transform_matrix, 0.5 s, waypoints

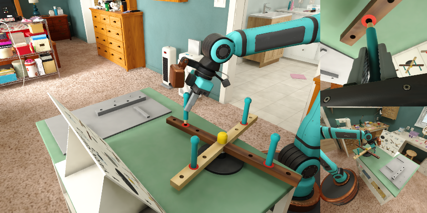R 511 -329 151, 35 -25 -90, 59 81 0, 17. Camera 1105 103 555, -63 -60 -48, -68 73 -3
matrix: -0.727 0.590 0.351 0.511 0.532 0.807 -0.255 -0.329 -0.434 0.002 -0.901 0.151; gripper: 0.017

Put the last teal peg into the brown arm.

matrix: -0.725 0.596 0.346 0.510 0.537 0.803 -0.259 -0.330 -0.432 -0.002 -0.902 0.137; gripper: 0.000
